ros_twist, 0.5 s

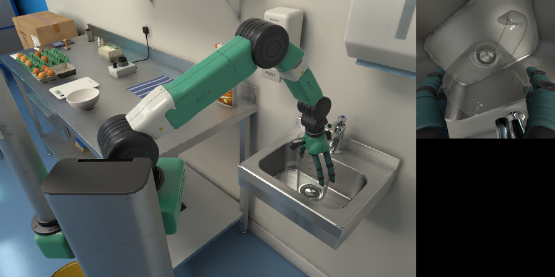R 349 -523 877, 4 -17 -98, 96 26 0, 126, tips 19 -74 147, 18 74 147, -18 75 146, -18 -74 147. Camera -493 -238 1586, 82 8 -57, 6 -100 -6

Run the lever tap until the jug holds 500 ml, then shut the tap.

twist: {linear: {x: -0.001, y: 0.004, z: 0.037}, angular: {x: 0.00, y: 0.00, z: 0.00}}
gripper: {position: 0.126}
thumb: {thumb_x: 0.000, thumb_y: 0.003, thumb_z: 0.002}
index: {index_x: 0.000, index_y: 0.000, index_z: 0.000}
middle: {middle_x: 0.000, middle_y: -0.002, middle_z: 0.001}
ring: {ring_x: 0.000, ring_y: 0.000, ring_z: 0.000}
